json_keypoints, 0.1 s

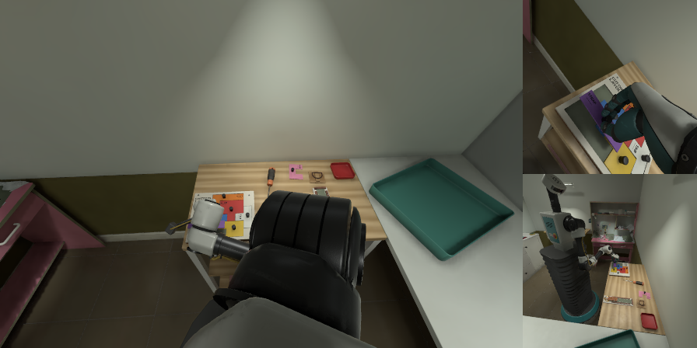R 349 -359 71, 1 0 -100, 74 -67 0, 8, tips 15 34 124, 23 55 126, 6 59 125, -10 42 60, -22 40 54. Base. Head -68 47. Camera 19 -78 749, 25 -63 -74, -93 -37 0
{"arm": {"points": [348.4, -359.2, 190.8, 339.0, -349.2, 70.7, 360.0, -368.1, 70.8], "thumb": [14.9, 34.0, 124.3], "index": [23.4, 55.3, 125.6], "middle": [6.1, 59.2, 125.5], "ring": [-10.3, 41.8, 59.8], "little": [-21.6, 40.3, 54.3]}, "base": [0.0, 0.0, 0.000], "head": [-1.195, 0.827]}

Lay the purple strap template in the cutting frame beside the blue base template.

{"arm": {"points": [341.1, -337.5, 171.8, 334.2, -330.3, 51.8, 348.4, -344.3, 51.9], "thumb": [14.5, 38.3, 123.3], "index": [23.0, 53.9, 125.1], "middle": [6.0, 56.2, 124.3], "ring": [-10.5, 42.0, 59.8], "little": [-21.1, 39.7, 53.8]}, "base": [0.1, 0.0, 0.001]}
